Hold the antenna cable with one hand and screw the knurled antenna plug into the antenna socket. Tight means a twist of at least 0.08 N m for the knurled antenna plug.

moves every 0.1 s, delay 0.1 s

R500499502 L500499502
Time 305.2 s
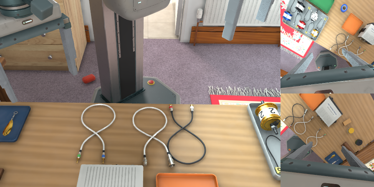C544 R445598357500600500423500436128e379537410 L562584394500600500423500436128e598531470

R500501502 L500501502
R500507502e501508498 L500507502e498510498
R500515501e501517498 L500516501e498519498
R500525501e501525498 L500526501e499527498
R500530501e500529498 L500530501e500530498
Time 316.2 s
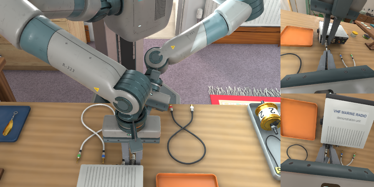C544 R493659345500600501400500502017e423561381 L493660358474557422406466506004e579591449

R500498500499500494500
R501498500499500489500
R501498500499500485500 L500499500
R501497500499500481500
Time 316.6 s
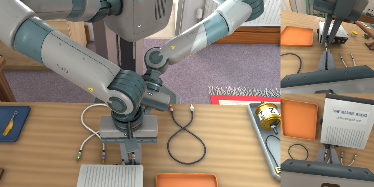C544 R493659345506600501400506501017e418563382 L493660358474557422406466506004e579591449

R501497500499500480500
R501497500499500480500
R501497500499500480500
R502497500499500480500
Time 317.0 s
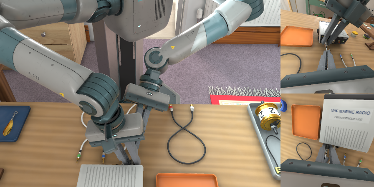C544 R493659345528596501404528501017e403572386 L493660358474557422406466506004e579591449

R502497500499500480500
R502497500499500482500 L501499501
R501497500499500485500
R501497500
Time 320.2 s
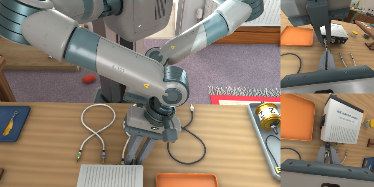C544 R492659346472595488404472501017e438566375 L493660358474557422406466506004e579591449

R503499501500500459500
R503499501500500459500
R504498501500500459500
R504498501500500459500
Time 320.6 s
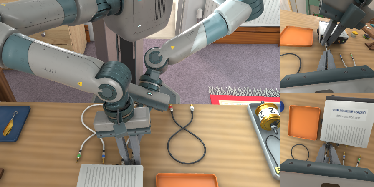C544 R493659346521597488402521501017e404578383 L492660358474557422406466506004e579591449

R504497501500500459500
R504497501500500458500
R504496501500501461500
R503496501499501466500
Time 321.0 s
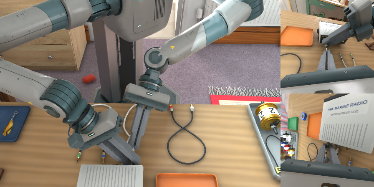C544 R494659346565575488425566500017e380600396 L492660358475557422406466506004e580591449

R503496501499501475500
R502497501
hold
hold
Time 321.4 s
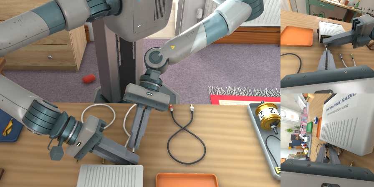C544 R495659346583554487446584500017e372611406 L493660358474557422406466506004e580591450

R502497501
hold
R502498501500500502510
R502498501500500508509
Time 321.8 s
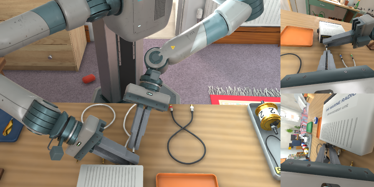C544 R495659346583554487446584500017e371612406 L493660358474557422406466506004e580591450

R501500502500500519500
R499501502501500532500
R497501501500500542500e545439458 L501499501
R496500500500501547500
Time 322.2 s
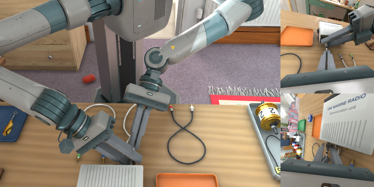C544 R495659346568572488427569500026e375606401 L493660358474557422406466506004e580591449

R495499499499501548500
R494499500500501547500
R495499500500500546500
R495499501500500546500
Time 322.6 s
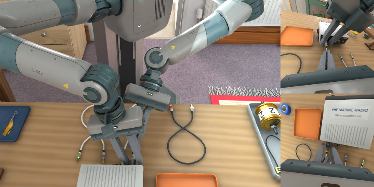C544 R494660346520597488402521501026e398579386 L493660358474557422406466506004e580591449

R496498501500500547500e617455478 L500499501
R496497501500500548500e621475482
R497497502500500548500e621492488
R497496502500500543500e605509491
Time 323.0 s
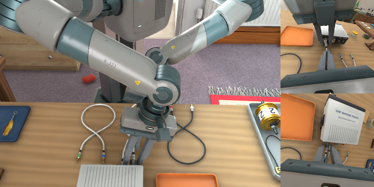C544 R492659346466593488406466501026e436560378 L493660358474557422406466506004e579591449

R498496502500500536500e575528490
R498497502500501522500e540531490
R498499501500500511500
hold
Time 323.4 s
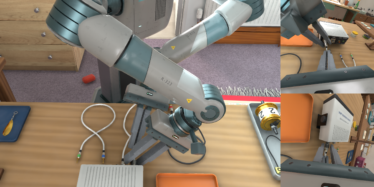C544 R491659346433574489426433501026e465566375 L493660358474557422406466506004e579591449

hold
hold
R501499501
hold
R501499501
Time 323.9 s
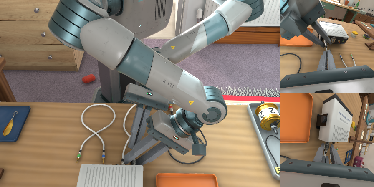C544 R491659346432572489427432501026e466567374 L493660358474557422406466506004e579591449

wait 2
R501499501500500495486
R501500501500500488500
R501500501499500476500
R502500501499500467500
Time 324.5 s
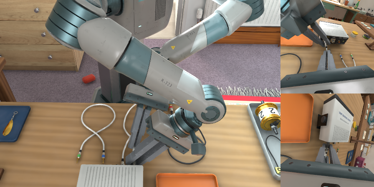C544 R492659346436576489424435501017e463567374 L493660358474557422406466506004e579591449

R502500501499500461500
R503500501500500459500e404509512
R503500501500500459500
R504499501500501459500
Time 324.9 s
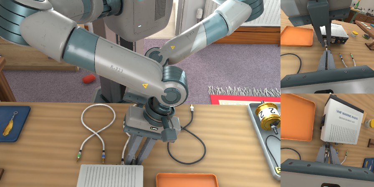C544 R492659346473596488404473501017e433567376 L492660358474557422406466506004e579591449

R504499501500500459500
R504499501500500459500
R504498501500500459500
R504498501500500459500
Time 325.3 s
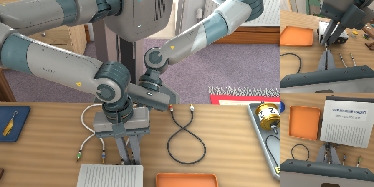C544 R493660346522597487403523501017e400581385 L492660358474557422406466506004e579591449

R505498501500500459500
R505497501500500460500
R504497501500500464500
R503496501499501471500e477537528
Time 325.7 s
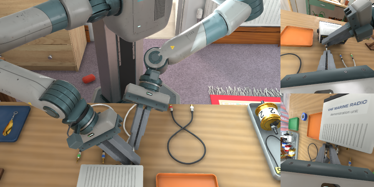C544 R494659346566574488425566500017e378603398 L492660358475557422406466506004e580591449

R503497501499501482500
hold
hold
R502498501500500499500
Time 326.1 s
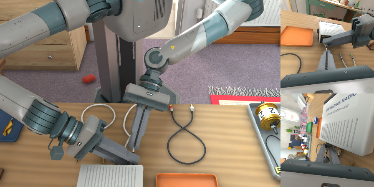C544 R495659346583554487445584500017e372613406 L493660358474557422406466506004e580591450

hold
hold
hold
R502498501500500506510 L501499501
